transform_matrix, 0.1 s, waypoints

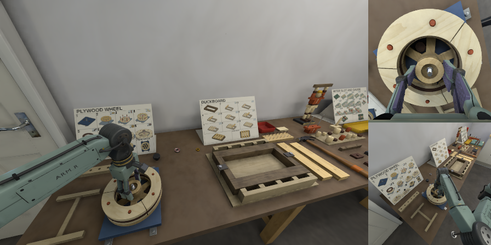R 583 117 71, -1 0 -100, -89 45 0, 60. Base. Camera 245 -19 535, 85 -19 -49, -21 -98 0
matrix: -0.448 -0.894 -0.006 0.583 -0.894 0.448 -0.002 0.117 0.004 0.004 -1.000 0.071; gripper: 0.060
base: 0.000 0.000 0.000

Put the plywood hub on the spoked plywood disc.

matrix: -0.448 -0.894 -0.004 0.583 -0.894 0.448 -0.002 0.117 0.003 0.003 -1.000 0.066; gripper: 0.048
